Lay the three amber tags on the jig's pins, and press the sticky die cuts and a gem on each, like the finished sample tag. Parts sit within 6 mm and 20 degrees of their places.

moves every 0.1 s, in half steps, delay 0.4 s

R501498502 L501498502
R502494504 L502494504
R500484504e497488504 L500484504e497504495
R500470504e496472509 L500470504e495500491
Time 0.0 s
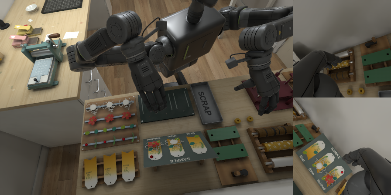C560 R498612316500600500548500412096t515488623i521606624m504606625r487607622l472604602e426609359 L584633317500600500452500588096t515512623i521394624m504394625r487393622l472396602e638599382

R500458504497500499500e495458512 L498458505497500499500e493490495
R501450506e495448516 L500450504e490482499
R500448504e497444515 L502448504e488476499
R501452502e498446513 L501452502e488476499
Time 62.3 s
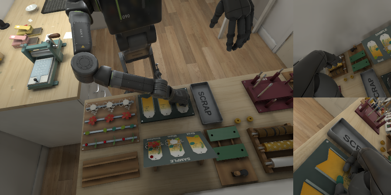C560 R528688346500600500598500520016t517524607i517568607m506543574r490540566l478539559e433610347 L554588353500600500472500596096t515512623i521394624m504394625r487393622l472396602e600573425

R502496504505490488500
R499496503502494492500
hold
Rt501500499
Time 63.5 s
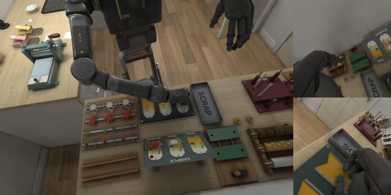C560 R529686347515599505594484531015t517525606i517568607m506543574r490540566l478539559e428619349 L554588353500600500472500596096t515512623i521394624m504394625r487393622l472396602e600573425

R500502500494504519500
R498502501495504512500
R498500501498502505500t499500500
hold
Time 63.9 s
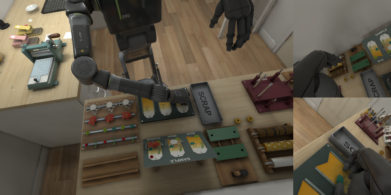C560 R529687347509600503595490530015t517525606i517568607m506543574r490540566l478539559e431616348 L554588353500600500472500596096t515512623i521394624m504394625r487393622l472396602e600573425

hold
hold
hold
hold
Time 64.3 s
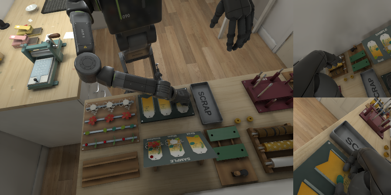C560 R529688347500600500596500528015t517525606i517568607m506543574r490540566l478539559e435612348 L554588353500600500472500596096t515512623i521394624m504394625r487393622l472396602e600573425

Lt517491502i501493497m500497500
Lt548461497i502480490m500484497r499492498l499498499
Lt559431479i504471482m500471491r498479491l496494496
Rt501500500 Lt536413459i505470476m500463482r497474486l492488490
Lt497423456m500471481r496474481l491486488
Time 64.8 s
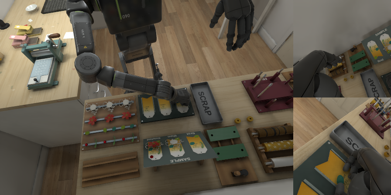C560 R529688346499600500596500528015t517525606i517568607m506543574r490540566l478539559e435612348 L554588353500600500472500596096t516512623i521394624m504394625r487393622l472396602e600573425

Lt481453471l492487487
Rt500499500 Lt484480488i500497496m501494494r499494495l496495494
Lt491494498i501502502m501506506r500502502l498498497
Lt493505508i502508508m500547523r501523515l500508506
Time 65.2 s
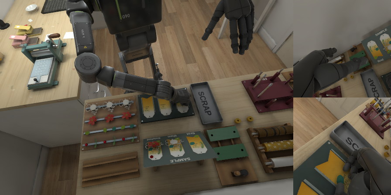C560 R529688346499600500596500528015t517526606i517568607m506543574r490540566l478539559e435612348 L554588353500600500472500596056t579431596i526363605m504357612r485369610l466388597e600573425

Lt488513515i503516512m500597506r504576514l506544515
Lt480519515i502523514m501599457r507598475l514576493
Lt480517511m502558439r506572442l516569458
Lt486509505r503526446l516531450
